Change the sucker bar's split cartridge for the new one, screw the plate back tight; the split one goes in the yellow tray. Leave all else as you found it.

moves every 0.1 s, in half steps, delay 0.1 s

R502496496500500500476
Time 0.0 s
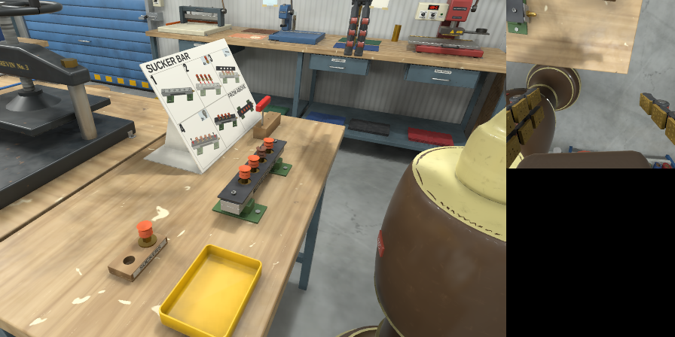C532 R567542474500600499524501597132e602424388

R487502498
R469508500500502500500
R440520504500504500500
R417526506502504501500
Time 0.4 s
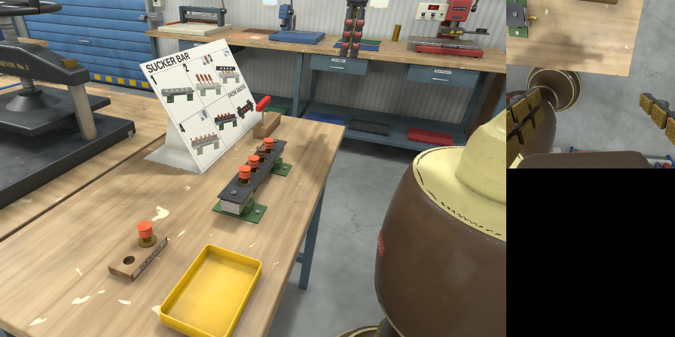C532 R561544474501600499526501597128e599425391

R403532506502504501500
R399532506501506503500
R399534506501506503500
R399534506501506503500
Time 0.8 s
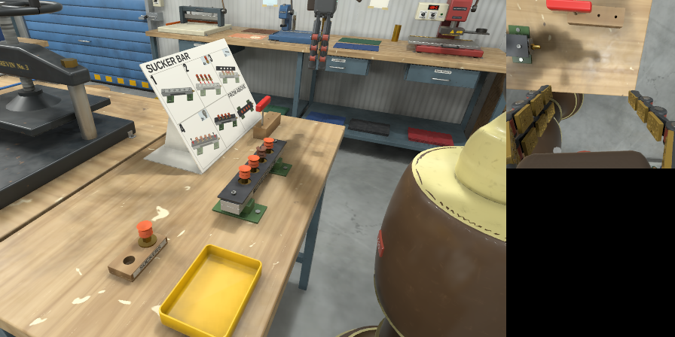C532 R541552476501600499530500596108e589430400

R396532507501504503500
R396532507501504503500
R401534507501506503500
R405536507503506504500
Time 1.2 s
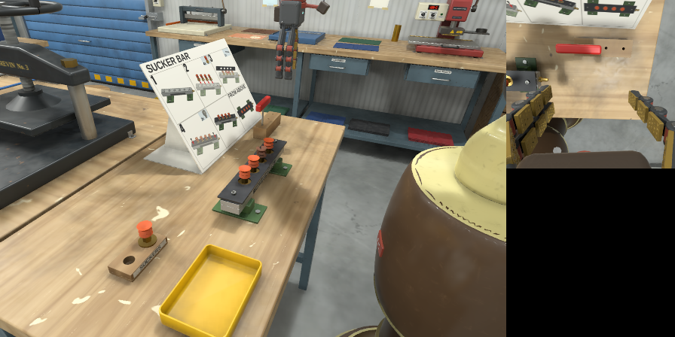C532 R520559478501600499533500594108e576437408

R424536505503504504500
R450534502
R478526500
R494514499
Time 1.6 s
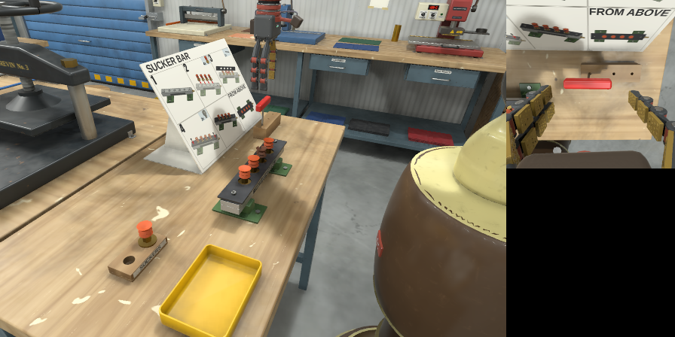C532 R508567479501600500535500594108e568443412

hold
hold
hold
hold
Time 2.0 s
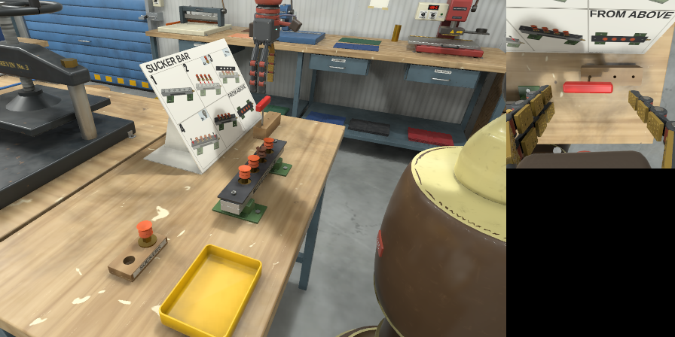C532 R508568479500600500535500594108e568443412

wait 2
R503494495
hold
R503494495
hold
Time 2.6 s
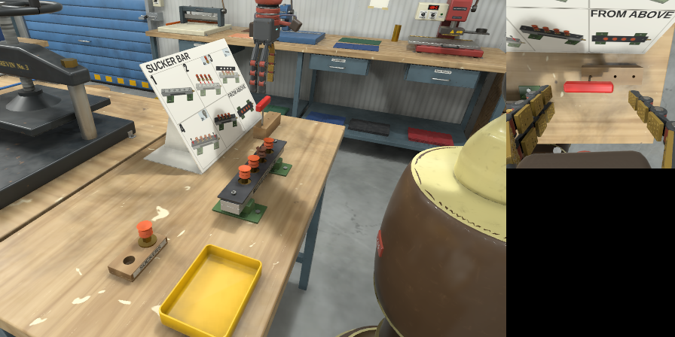C532 R508567478500600500535500594108e568443412

hold
R503516495502504501494
R502536492504506500500
R501550489504506500500
R499548493504506500500
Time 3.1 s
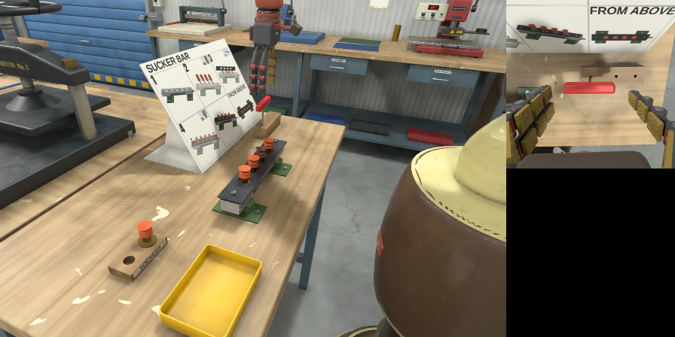C532 R508573478500600502537498593108e567444412

R502542496
R504536497
R503522499
R501510498
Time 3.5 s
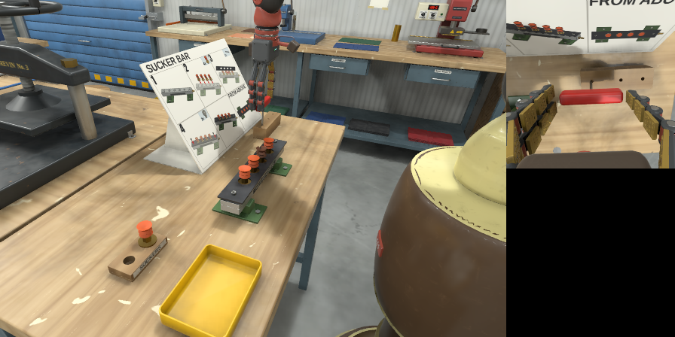C532 R508582477500600503539497592102e564448415

R501500498
hold
R502496496500500500474
hold
hold
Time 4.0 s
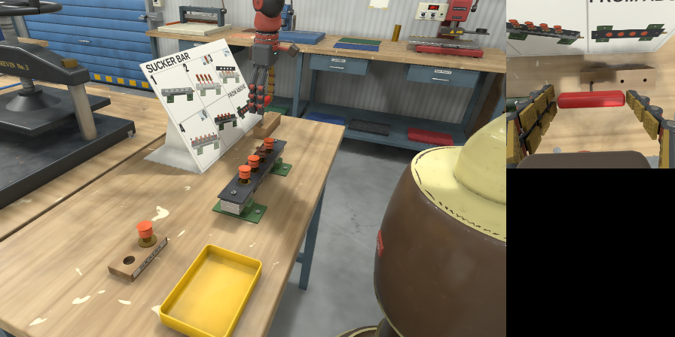C532 R508582477500600503539497592102e564448415

hold
hold
hold
hold
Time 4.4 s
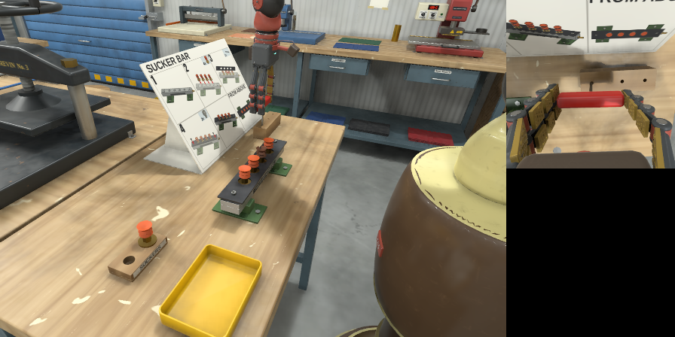C532 R508582477500600503539497592089e564448415

hold
hold
hold
hold
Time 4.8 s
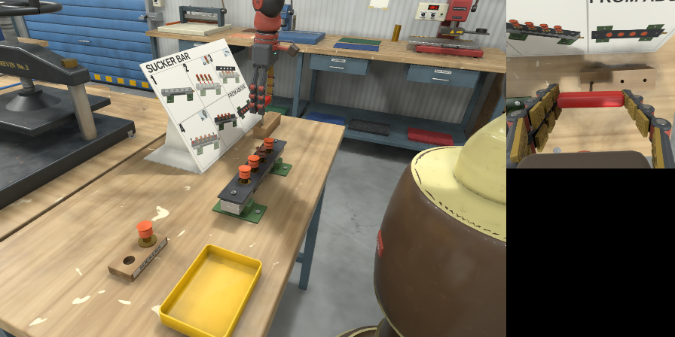C532 R508582477500600503539497592089e564448415

hold
R502482496
R502468496
R502456496
R502456496
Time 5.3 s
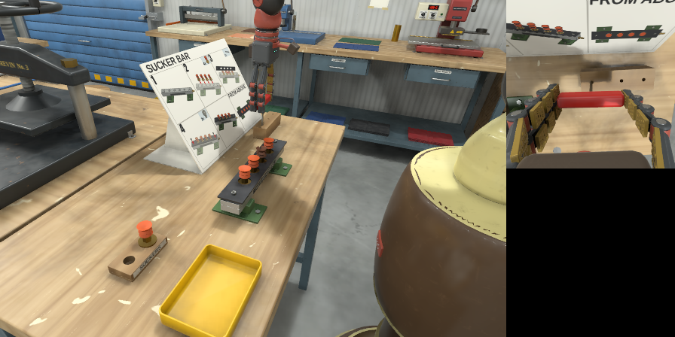C532 R508579477500600503539497592089e566446413

R502460496
R502464496500504500500
R499456497500532500500
R498442499500564500500
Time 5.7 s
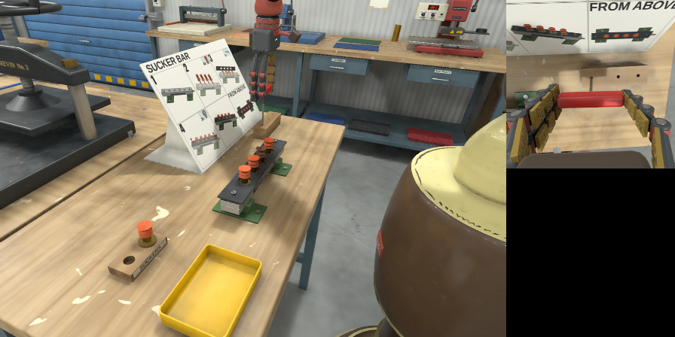C532 R508572477500600503542497591089e568443411

R499430497497588501500
R500428491497598501500
R504438479497602501500
R505450467497604501500
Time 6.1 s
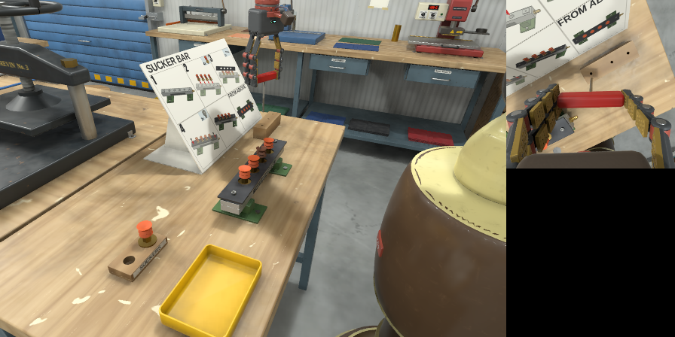C532 R508559476501600502587498550089e571439407

R511466452499604502500
R512478439499604502500
R515488429497604501500
R515492425497604501500
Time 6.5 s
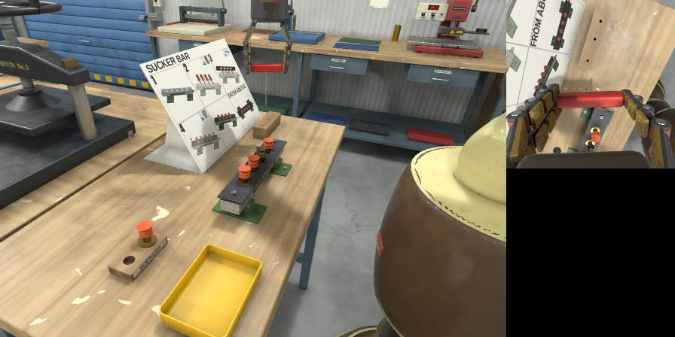C532 R510553466501600501598499479089e575434399

R517496421499604502500
R518498419499606502500
R518498419499606502500
R517500421499602502500
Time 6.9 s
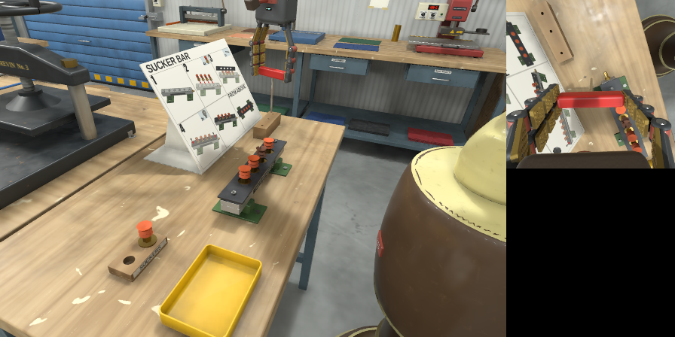C532 R513553451500600500558500418089e581430390

R512510435499582502500
R510516453499558502500
R505516476498530499500
R504508493
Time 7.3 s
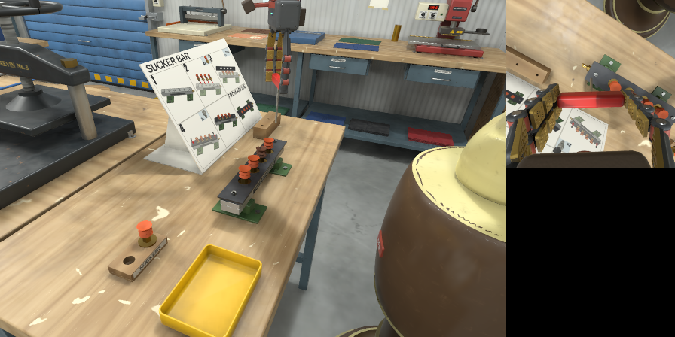C532 R515556439500600500509500400089e583428386

R503502499
R503498499
hold
hold
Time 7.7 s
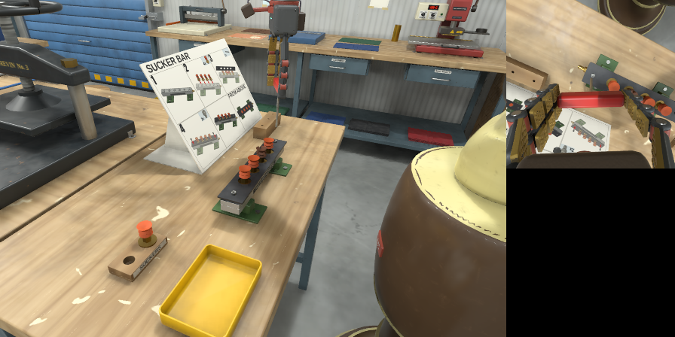C532 R515557439501600500508500400089e583429386

hold
R500510496502528501500
R501524494502556501500
R500532491502568501500
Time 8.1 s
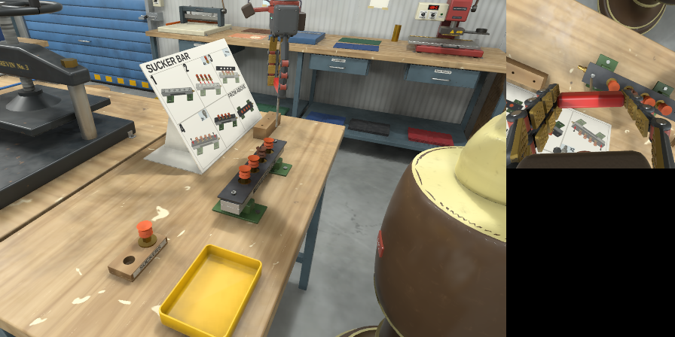C532 R515559439500600500496500400089e582429386

R500528491502562501500
R501522494502540501500
R502514496
R501506498
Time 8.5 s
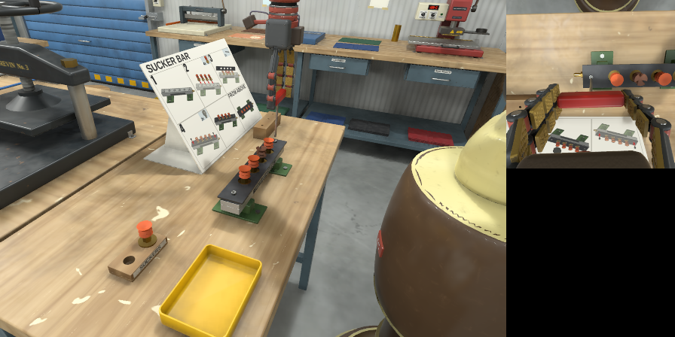C532 R515565438501600501461501408089e580431387

hold
R503498499
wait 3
R503498499
hold
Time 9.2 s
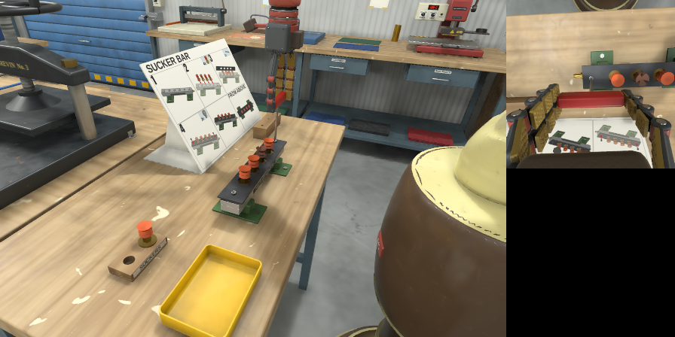C532 R515566438500600501461501408089e580431388

R503500499
R503502499
R503504499
R501506498
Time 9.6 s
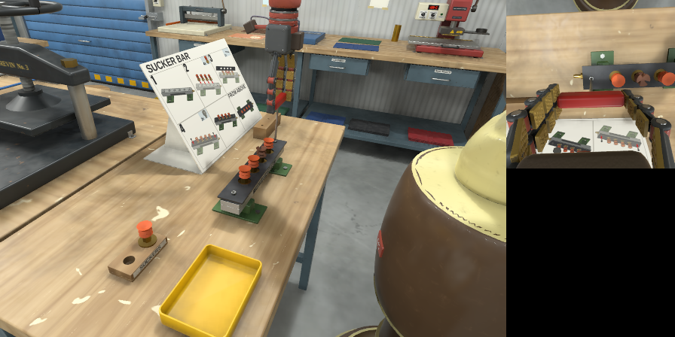C532 R515567438501600501461501408089e579431388

R501504498
hold
hold
R501498498500452500500
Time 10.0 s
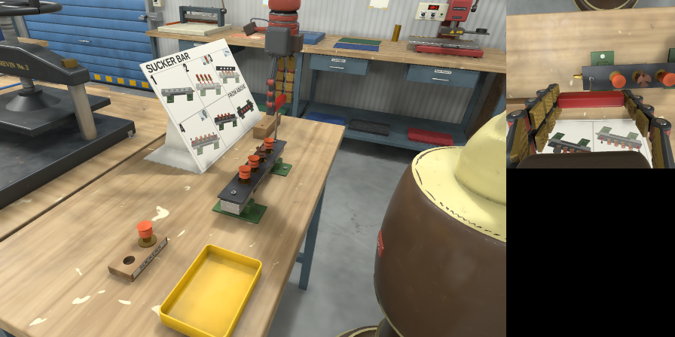C532 R515567438501600501461501408089e579431388

R501498498502402501500
R502498496502374501500
R504498497502372501500
R504498497500372500500
